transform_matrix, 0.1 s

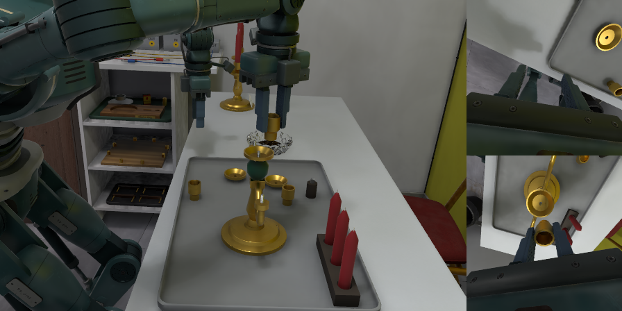R 501 -238 259, 1 0 -100, 88 48 1, 29. L 376 160 123, 0 0 -100, 14 -99 0, 60. Base. Camera 372 -948 519, 8 91 -41, 100 -7 4
right matrix: -0.476 0.880 0.006 0.501 0.880 0.476 0.005 -0.238 0.001 0.008 -1.000 0.259; gripper: 0.029
left matrix: 0.990 0.141 0.001 0.376 0.141 -0.990 0.002 0.160 0.002 -0.002 -1.000 0.123; gripper: 0.060
base: 0.000 0.000 0.000

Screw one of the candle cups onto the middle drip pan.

right matrix: -0.608 0.794 0.006 0.495 0.794 0.608 0.006 -0.226 0.001 0.008 -1.000 0.247; gripper: 0.019
